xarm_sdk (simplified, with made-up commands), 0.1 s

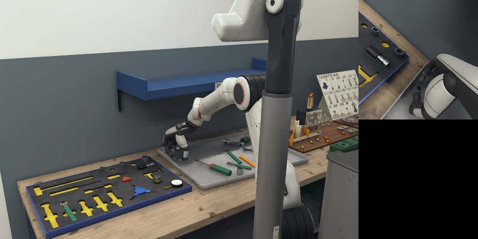R 751 3 839, 3 1 -100, 95 31 3, 16, tips 24 40 154, 24 92 156, 9 62 105, -14 57 94, -30 55 84. Base. Camera -508 544 1436, 87 -39 -29, -41 -91 -1
arm.set_servo_cartesian([750.8, 2.9, 838.6, 178.1, 0.0, 107.9])
arm.set_gripper_position(97)
arm.move_thumb(24.1, 40.3, 154.2)
arm.move_index(24.3, 92.4, 156.2)
arm.move_middle(9.3, 62.0, 104.7)
arm.move_ring(-14.2, 57.3, 94.1)
arm.move_little(-30.1, 55.3, 84.4)
base.move(0.0, 0.0, 0.0)

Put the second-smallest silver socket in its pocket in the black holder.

arm.set_servo_cartesian([750.3, 3.0, 834.9, 178.0, 0.0, 107.9])
arm.move_thumb(24.2, 40.7, 154.2)
arm.move_index(24.2, 92.0, 156.0)
arm.move_middle(9.2, 62.2, 104.3)
arm.move_ring(-14.3, 57.5, 93.8)
arm.move_little(-29.8, 55.3, 84.3)
